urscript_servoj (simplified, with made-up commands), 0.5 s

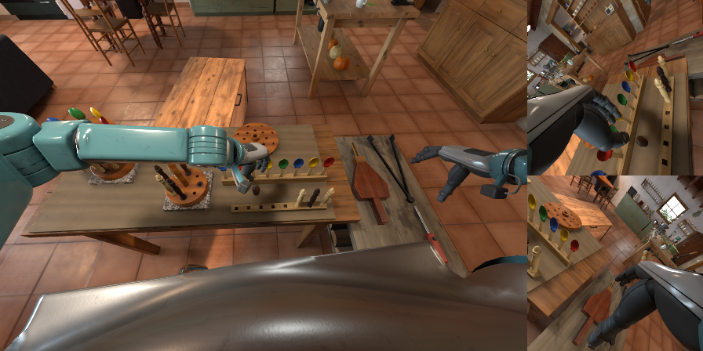R joints -37 45 50 130 62 -73 2, 295 -469 267, 0 0 -100, 100 0 0, 96, tips 15 -12 123, 21 106 124, 4 106 125. L joints 80 24 -100 115 42 -58 57, 392 -23 228, -1 -1 -100, -69 73 0, 28, tips 15 -25 124, 21 -68 125, 4 -68 126. Torso joints 420. Base. Camera 103 -8 682, 52 -7 -85, -13 -99 0
right: servoj([-0.6494, 0.7790, 0.8755, 2.2723, 1.0855, -1.2820, 0.0367])
right: rq_move(0)
right: set_thumb([0.015, -0.012, 0.123])
right: set_index([0.021, 0.106, 0.124])
right: set_middle([0.004, 0.106, 0.125])
left: servoj([1.3991, 0.4250, -1.7389, 2.0028, 0.7415, -1.0071, 0.9985])
left: rq_move(181)
left: set_thumb([0.015, -0.025, 0.124])
left: set_index([0.021, -0.068, 0.125])
left: set_middle([0.004, -0.068, 0.126])
set_torso([0.420])
set_base([0.000, 0.000, 0.0000])

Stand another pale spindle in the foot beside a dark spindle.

right: servoj([-0.6501, 0.7768, 0.8742, 2.2717, 1.0851, -1.2798, 0.0349])
left: servoj([1.2564, 0.0086, -1.7486, 1.7127, 0.5719, -1.1773, 1.2273])
left: rq_move(180)
